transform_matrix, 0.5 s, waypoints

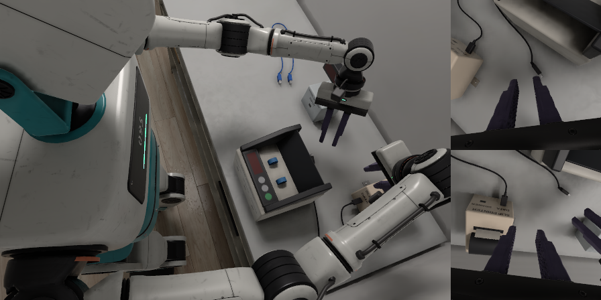R 668 -24 193, 24 28 -93, -38 91 17, 35. L 619 122 112, 3 -38 -92, -83 50 -24, 26. Base. Camera 241 -201 797, 9 40 -91, 99 -8 6
right matrix: -0.893 -0.380 0.242 0.668 -0.312 0.909 0.278 -0.024 -0.325 0.173 -0.930 0.193; gripper: 0.035
left matrix: -0.552 -0.833 0.034 0.619 -0.777 0.500 -0.384 0.122 0.303 -0.238 -0.923 0.112; gripper: 0.026
base: 0.000 0.000 0.000

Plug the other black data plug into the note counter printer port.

right matrix: -0.899 -0.373 0.231 0.673 -0.256 0.873 0.414 -0.021 -0.356 0.313 -0.880 0.277
left matrix: -0.044 -0.996 -0.080 0.609 -0.987 0.056 -0.151 0.125 0.155 0.072 -0.985 0.080
